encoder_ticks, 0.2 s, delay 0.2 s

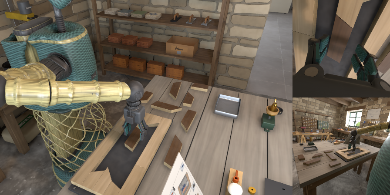R joints 146 60 30 124 -73 -71 -34, 582 -353 71, 0 -1 -100, 99 -14 0, 71. Torso joints 533. Camera 841 -1050 800, -23 78 -58, 96 27 -1
3711,2733,2392,3464,1212,1239,1661,71,533

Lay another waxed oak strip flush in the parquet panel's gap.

3647,2675,2434,3309,1268,1231,1547,71,533
